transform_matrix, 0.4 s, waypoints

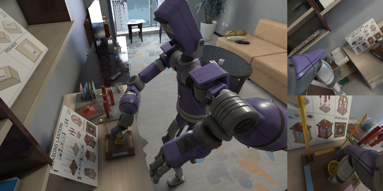R 473 85 53, -2 24 -97, 61 -77 -21, 44, tips 13 16 125, 24 75 125, 6 75 125, -10 43 56. L 300 500 463, 0 0 -100, -100 0 0, 96, tips 15 12 123, 21 -106 124, 4 -106 125, -13 -107 122. Base. Camera 414 689 893, -15 -76 -63, -97 23 -4
right matrix: 0.794 0.607 -0.025 0.473 0.594 -0.767 0.241 0.085 0.127 -0.207 -0.970 0.053; gripper: 0.044; thumb: 0.013 0.016 0.125; index: 0.024 0.075 0.125; middle: 0.006 0.075 0.125; ring: -0.010 0.043 0.056
left matrix: -0.001 -1.000 0.003 0.300 -1.000 0.001 0.002 0.500 -0.002 -0.003 -1.000 0.463; gripper: 0.096; thumb: 0.015 0.012 0.123; index: 0.021 -0.106 0.124; middle: 0.004 -0.106 0.125; ring: -0.013 -0.107 0.122
base: 0.000 0.000 0.000

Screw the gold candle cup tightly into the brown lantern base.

right matrix: 0.524 0.845 -0.111 0.473 0.842 -0.494 0.215 0.086 0.127 -0.206 -0.970 0.052; gripper: 0.054; thumb: 0.015 0.010 0.125; index: 0.024 0.082 0.125; middle: 0.007 0.083 0.125; ring: -0.010 0.042 0.060
left matrix: -0.001 -1.000 0.002 0.300 -1.000 0.001 0.002 0.500 -0.002 -0.002 -1.000 0.463
